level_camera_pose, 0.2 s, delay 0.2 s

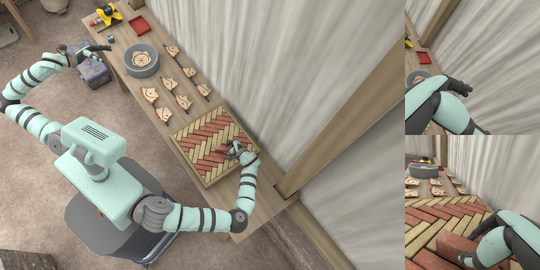R 115 1438 554, -56 82 10, 18 0 98, 11, tips 13 23 104, 13 55 105, 5 37 53. L -394 1021 802, 99 10 -10, -6 -38 -92, 81, tips 13 10 103, 18 -89 104, 3 -89 105. Base. Camera 2343, 0 92 40, 100 0 0
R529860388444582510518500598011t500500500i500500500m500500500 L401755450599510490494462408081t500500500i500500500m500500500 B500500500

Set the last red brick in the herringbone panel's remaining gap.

R529864388444582510518500598000t501509498i501492498
